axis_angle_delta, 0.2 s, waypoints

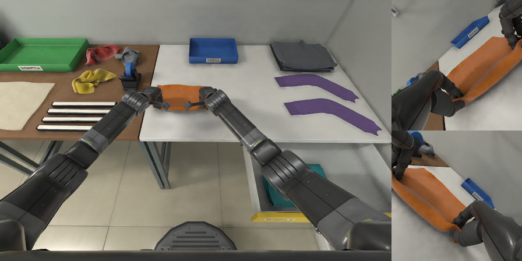R 652 -33 824, 26 5 -97, 95 17 26, 3, tips 17 36 125, 22 55 127, 5 54 125, -13 47 121, -27 49 109. L 652 166 825, 26 -5 -96, -95 16 -26, 5, tips 17 -33 125, 22 -52 126, 4 -53 126, -13 -49 122, -28 -49 109. Base. Head 0 54. Camera 69 1 1436, 58 0 -81, 0 -100 0

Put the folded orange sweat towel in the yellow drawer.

right position: 0.0 -0.2 -0.2; rotation: -0.74 0.59 -0.32 0.3; gripper: 0.0; thumb: 0.3 3.6 -1.8; index: -0.2 -2.4 -1.1; middle: 0.0 -1.0 -0.4; ring: 0.0 0.0 0.0; little: 0.0 0.0 0.0
left position: -0.1 0.1 -0.2; rotation: 0.58 0.79 0.17 0.2; gripper: 0.0; thumb: 0.3 -3.9 -1.9; index: -0.4 2.3 -1.1; middle: 0.0 1.2 -0.6; ring: 0.1 0.1 -0.1; little: 0.0 -0.1 0.0
base: 0.0 0.0 0.0
